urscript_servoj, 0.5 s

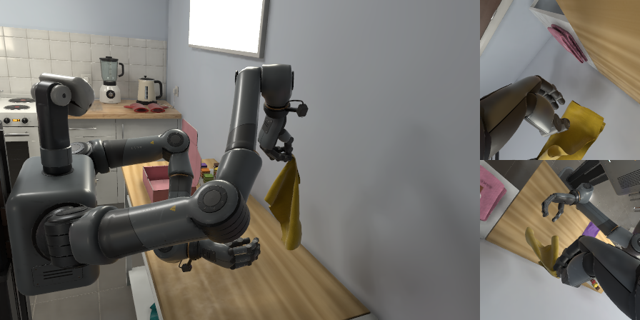R joints 97 54 -43 88 101 -103 -115, 616 -109 1210, 79 17 -59, -61 25 -75, 0, tips 15 49 120, 24 54 124, 6 56 124, -13 51 121. L joints 101 23 -117 114 -16 -88 40, 511 -142 959, 98 16 15, -17 99 0, 29, tips 16 -24 123, 26 -70 125, 6 -70 125, -15 -70 121. Torso joints 536. Base. Camera 122 -859 1478, 40 86 -32, 91 -39 9
servoj([1.6904, 0.9486, -0.7586, 1.5273, 1.7699, -1.8063, -2.0158]) # right
rq_move(255) # right
set_thumb([0.015, 0.049, 0.120]) # right
set_index([0.024, 0.054, 0.124]) # right
set_middle([0.006, 0.056, 0.124]) # right
set_ring([-0.013, 0.051, 0.121]) # right
servoj([1.7705, 0.3955, -2.0362, 1.9820, -0.2846, -1.5408, 0.6929]) # left
rq_move(177) # left
set_thumb([0.016, -0.024, 0.123]) # left
set_index([0.026, -0.070, 0.125]) # left
set_middle([0.006, -0.070, 0.125]) # left
set_ring([-0.015, -0.070, 0.121]) # left
set_torso([0.536])
set_base([0.000, 0.000, 0.0000])

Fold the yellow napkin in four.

servoj([1.6736, 0.9760, -0.7902, 1.6598, 1.6606, -1.8141, -2.2563]) # right
set_thumb([0.021, 0.068, 0.109]) # right
set_index([0.023, 0.039, 0.117]) # right
set_middle([0.006, 0.047, 0.120]) # right
rq_move(176) # left
set_index([0.025, -0.069, 0.125]) # left
set_middle([0.006, -0.069, 0.125]) # left
set_base([0.000, 0.000, -0.0001])
